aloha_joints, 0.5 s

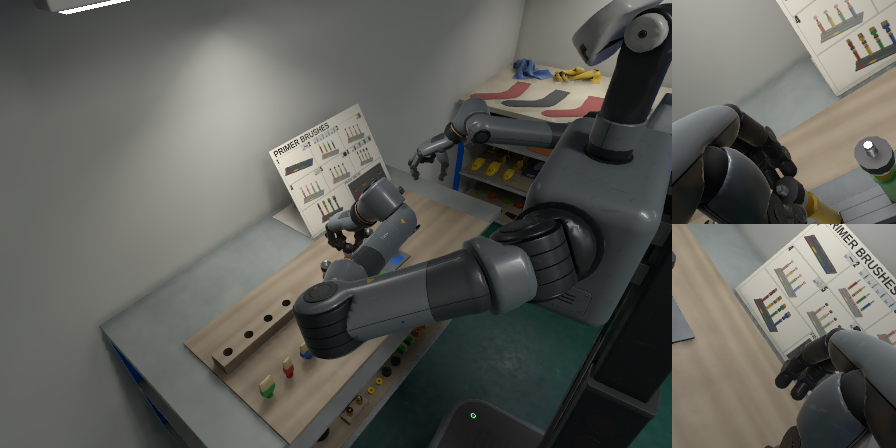R joints -11 64 1 133 54 -63 16, 476 -311 174, 1 0 -100, 94 35 0, 55, tips 16 10 124, 27 82 124, 6 82 124, -13 40 67. L joints 58 57 -78 128 30 -79 93, 512 65 159, -1 -2 -100, -100 -4 1, 24, tips 17 -27 124, 25 -67 124, 6 -67 125, -13 -40 66. Torso joints 750. Camera 38 711 875, 48 -61 -63, -81 -58 -6
[1.017, 0.992, -1.355, 2.233, 0.528, -1.386, 1.626, 0.25, 0.017, -0.027, 0.124, 0.025, -0.067, 0.124, 0.006, -0.067, 0.125, -0.013, -0.040, 0.066, -0.198, 1.116, 0.010, 2.323, 0.937, -1.106, 0.285, 0.58, 0.016, 0.010, 0.124, 0.027, 0.082, 0.124, 0.006, 0.082, 0.124, -0.013, 0.040, 0.067, 0.750]

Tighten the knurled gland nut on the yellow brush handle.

[1.032, 0.864, -1.347, 2.178, 0.562, -1.662, 1.899, 0.06, 0.018, -0.039, 0.120, 0.025, -0.062, 0.123, 0.006, -0.062, 0.122, -0.013, -0.040, 0.062, -0.198, 1.116, 0.007, 2.327, 0.932, -1.106, 0.288, 0.57, 0.017, 0.011, 0.124, 0.026, 0.082, 0.124, 0.006, 0.083, 0.124, -0.013, 0.040, 0.067, 0.751]
